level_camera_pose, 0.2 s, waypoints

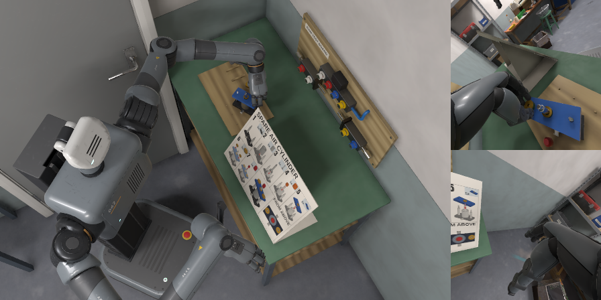R 3 1450 291, 0 100 0, 91 0 -41, 96, tips 17 -13 122, 29 106 124, 6 107 125, -18 107 121. L 58 1632 946, 1 100 0, -20 0 98, 16, tips 17 -31 123, 25 -65 124, 6 -62 124, -13 -41 61. Camera 1745, -3 91 40, 100 4 0
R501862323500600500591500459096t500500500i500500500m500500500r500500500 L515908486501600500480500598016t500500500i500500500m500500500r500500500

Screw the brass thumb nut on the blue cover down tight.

L514909487501600500480500598001t500495499i500503499m500501500
